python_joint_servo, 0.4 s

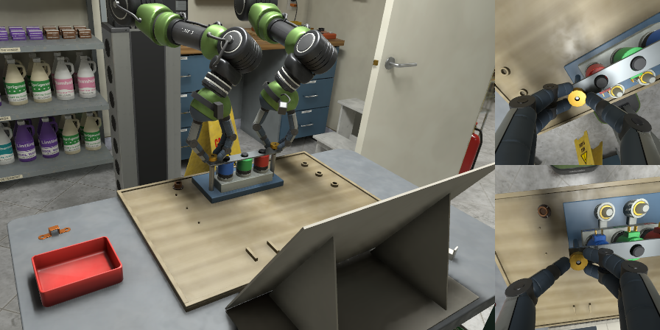R joints -20 30 58 -35 -100 -72, 613 -89 120, 1 6 -100, 1 100 6, 15, tips 0 -17 145, 12 15 146, -12 15 146. L joints -8 33 53 36 -102 66, 613 84 118, 1 1 -100, -57 -82 -1, 15, tips 0 18 145, 12 -14 146, -12 -15 145. Torso joints 842. Base. Camera 1354 -479 523, -74 49 -45, 52 85 7
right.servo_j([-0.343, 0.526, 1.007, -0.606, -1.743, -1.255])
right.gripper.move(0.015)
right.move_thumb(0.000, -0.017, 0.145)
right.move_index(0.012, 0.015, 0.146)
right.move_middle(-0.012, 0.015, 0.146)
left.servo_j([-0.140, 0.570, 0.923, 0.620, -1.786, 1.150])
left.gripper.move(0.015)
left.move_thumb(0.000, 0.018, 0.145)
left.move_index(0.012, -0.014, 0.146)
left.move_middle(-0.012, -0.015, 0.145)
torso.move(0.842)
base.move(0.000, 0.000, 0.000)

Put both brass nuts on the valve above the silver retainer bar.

right.servo_j([-0.301, 0.658, 0.782, -0.352, -1.984, -0.611])
right.gripper.move(0.001)
right.move_thumb(0.000, -0.008, 0.142)
right.move_index(0.012, 0.009, 0.144)
right.move_middle(-0.012, 0.009, 0.144)
left.servo_j([-0.202, 0.767, 0.566, 0.271, -1.974, 0.423])
left.gripper.move(0.001)
left.move_thumb(0.000, 0.008, 0.141)
left.move_index(0.012, -0.006, 0.144)
left.move_middle(-0.012, -0.010, 0.144)
